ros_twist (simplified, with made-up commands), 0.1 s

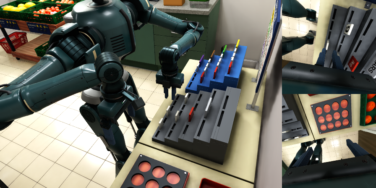R 299 -348 283, 0 0 -100, 0 -100 0, 110. L 319 1 132, 0 0 -100, 100 0 0, 22. Base. Camera 589 -691 756, -41 66 -63, 89 45 -10

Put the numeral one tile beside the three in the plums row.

right_twist: {linear: {x: 0.000, y: 0.000, z: 0.000}, angular: {x: 0.00, y: 0.00, z: 0.00}}
right_gripper: {position: 0.110}
left_twist: {linear: {x: -0.017, y: -0.224, z: -0.056}, angular: {x: 0.00, y: 0.00, z: 0.00}}
left_gripper: {position: 0.022}
cmd_vel: {linear: {x: 0.000, y: 0.000}, angular: {z: 0.00}}
